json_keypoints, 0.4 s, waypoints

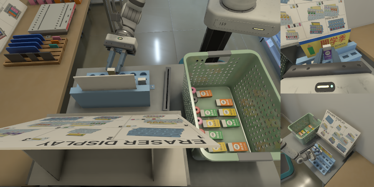R 630 -401 983, 96 2 -30, 2 -100 -1, 27. Camera 931 -164 1427, -45 -22 -86, -32 94 -7
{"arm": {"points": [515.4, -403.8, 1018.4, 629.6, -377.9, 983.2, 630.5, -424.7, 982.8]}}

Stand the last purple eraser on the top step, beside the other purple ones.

{"arm": {"points": [517.3, -411.3, 989.7, 631.8, -388.2, 960.2, 634.1, -408.1, 960.2]}}
